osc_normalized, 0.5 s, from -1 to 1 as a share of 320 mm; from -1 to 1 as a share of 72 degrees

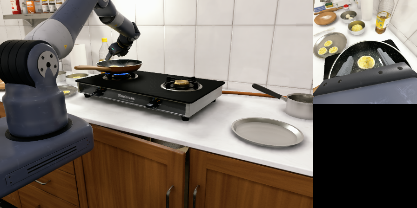R 696 361 1059, 18 78 -60, 98 -9 18, 75. Base. Camera -238 -602 1242, 76 56 -33, 58 -81 -1

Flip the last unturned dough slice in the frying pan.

[0.006, 0.012, -0.023, 0.024, 0.117, -0.064, -0.36, 0.000, 0.000, 0.000]
